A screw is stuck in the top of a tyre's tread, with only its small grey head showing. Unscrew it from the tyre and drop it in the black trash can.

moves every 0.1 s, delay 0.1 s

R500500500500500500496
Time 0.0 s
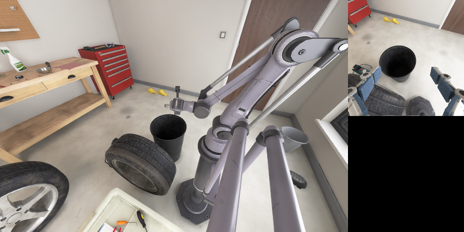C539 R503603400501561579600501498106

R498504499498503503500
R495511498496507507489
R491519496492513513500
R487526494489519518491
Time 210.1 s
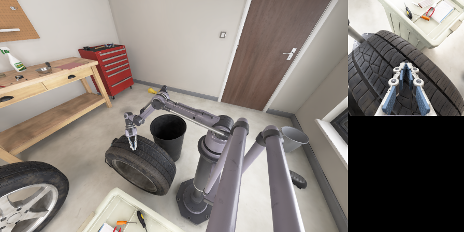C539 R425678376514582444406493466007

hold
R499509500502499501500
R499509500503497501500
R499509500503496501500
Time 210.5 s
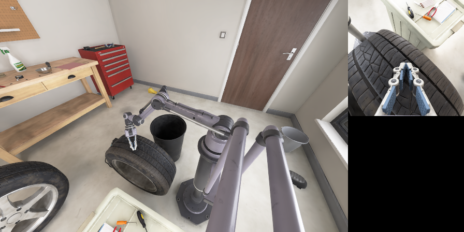C539 R425678376515582445407493463006

R500509500503496501500
R500509500502497501500
hold
hold
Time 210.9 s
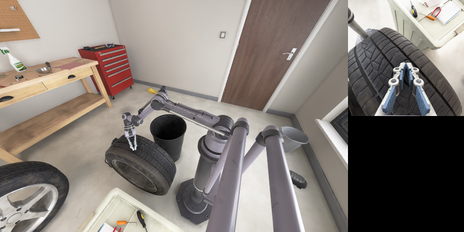C539 R425678376518583448410493458007

R499509500502498501500
R500509500503496501500
R500509500503496501500
R499509500503496501500
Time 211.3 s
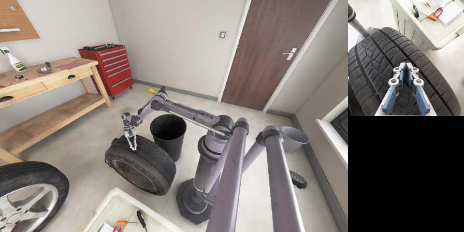C539 R425678376519584449411493455007

hold
hold
R500506501
R500502501
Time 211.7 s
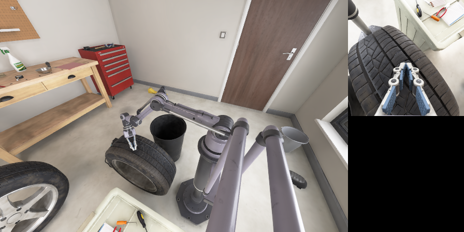C539 R425678376521585451413494452006

R500499501
R500497501501500500506
R500497501
hold
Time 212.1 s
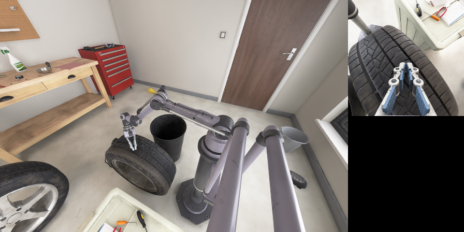C539 R425677376521585452413494452012

R500499500
R500499500
hold
hold
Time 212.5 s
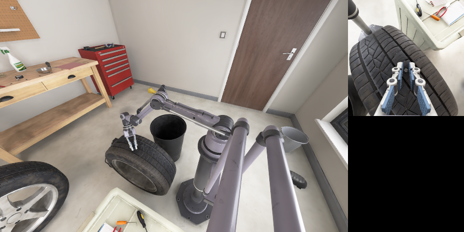C539 R425677376521586452413494452014

hold
R500497500498495504500
R500494500497490508486
R500494501497489509500
R500496501497489509500
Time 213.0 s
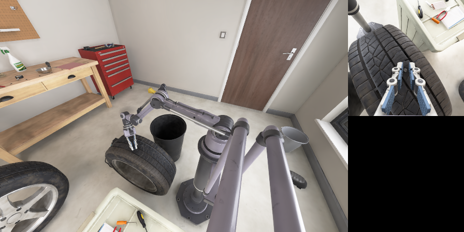C539 R425676376520585452416490447014

R501497500497489508500
R501497500498489508500
R500497501498489509500
R500498501497489509500
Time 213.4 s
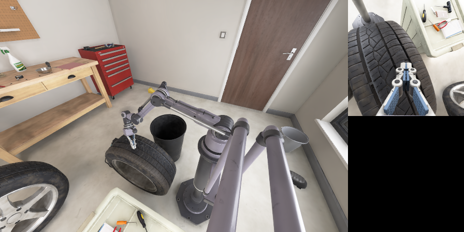C539 R426674376516586451430475433000

R500498500497489509500
R499498500497489509500
R500499501497488508500
R500499501497488508500
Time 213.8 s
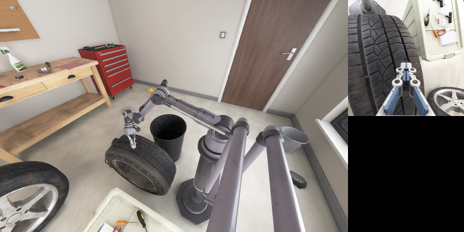C539 R425673376512586450446463424000

R500500500497489509500
R500500500497489509500
R500500500497489509500
R499500501497489508500
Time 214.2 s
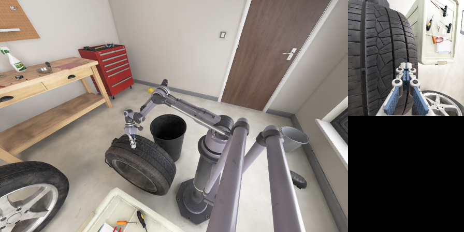C539 R426673376510585448464454419000

R499501501498489508500
R500501500498489509500
R500501500497489509500
R499502501497489509500
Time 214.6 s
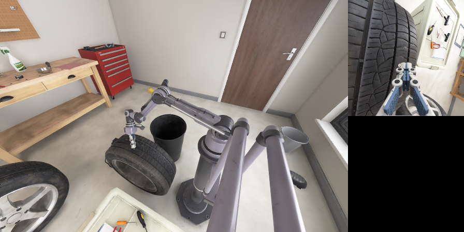C539 R425673377508584446487447416000

R499503501497489508500
R500503500497489508500
R500504500497489509500
R499505501497490508500
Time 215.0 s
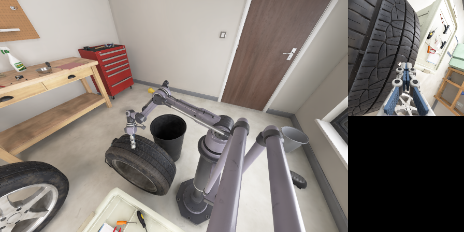C539 R425674377506582443509443419000

R499504501498494505500
R500501500
hold
hold
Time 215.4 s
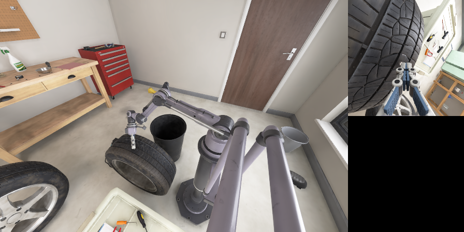C539 R425676377505581441521442422000

R500502498
R501504496
R501504497
R500503499
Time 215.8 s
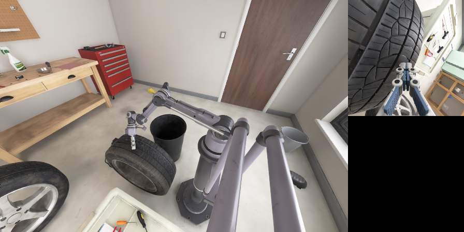C539 R425676376505581441521442422000

R499502500
R499502500
hold
hold
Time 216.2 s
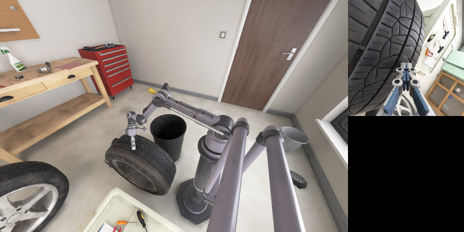C539 R425678376505581441521442422000

hold
R500501500
R500502500
R500502500
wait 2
R500502500
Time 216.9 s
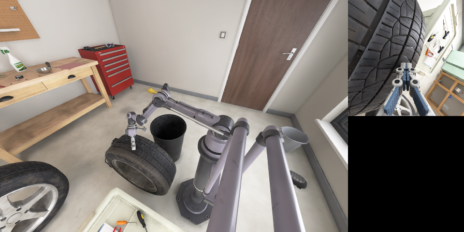C539 R425678376505581441521441422000

R500503500
hold
R500503500
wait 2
R501501500
R501499500
R501499501
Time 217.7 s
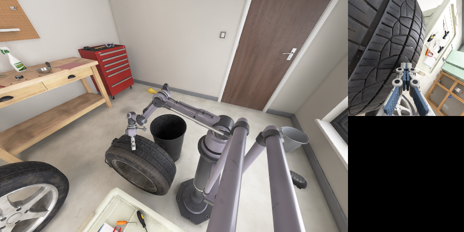C539 R425678376505581441521441422000

R499499503
R499501503
R500503501
hold
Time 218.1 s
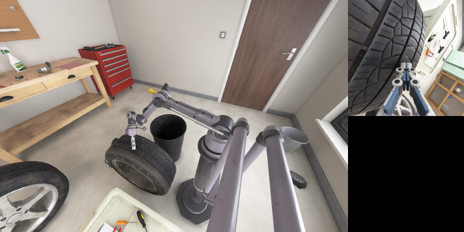C539 R425678377505581441521441422000

hold
R500502499
hold
hold
R501502498
hold
hold
R500502498
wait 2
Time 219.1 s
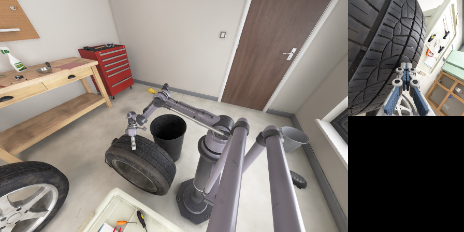C539 R425678377505581441521442422000

hold
R500502498
hold
hold
R500502497
hold
R500502497
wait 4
R501502497
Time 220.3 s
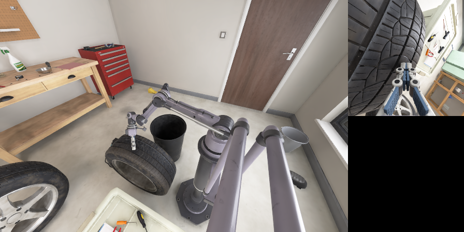C539 R425678376505581441521442422000

hold
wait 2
R500502498
hold
hold
